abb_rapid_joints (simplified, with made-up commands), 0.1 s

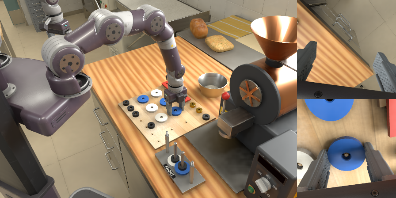R joints 29 73 13 76 -1 18 97, 432 -399 24, -1 0 -100, 81 -58 -1, 57. L joints -18 4 26 120 0 31 18, 336 100 315, 0 0 -100, 0 100 0, 94. Torso joints 935. Base. Camera -425 -744 847, 68 38 -63, 44 -89 -7
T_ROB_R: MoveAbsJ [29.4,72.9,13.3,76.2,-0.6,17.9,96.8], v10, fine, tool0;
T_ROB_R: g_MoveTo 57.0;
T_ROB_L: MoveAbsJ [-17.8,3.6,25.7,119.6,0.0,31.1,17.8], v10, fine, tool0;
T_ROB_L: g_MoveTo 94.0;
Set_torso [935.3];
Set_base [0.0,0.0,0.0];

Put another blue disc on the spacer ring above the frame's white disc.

T_ROB_R: MoveAbsJ [29.4,70.8,13.5,77.8,-0.5,18.3,96.7], v100, fine, tool0;
T_ROB_R: g_MoveTo 47.0;
T_ROB_L: MoveAbsJ [-17.8,3.6,25.8,119.6,0.0,31.1,17.8], v10, fine, tool0;
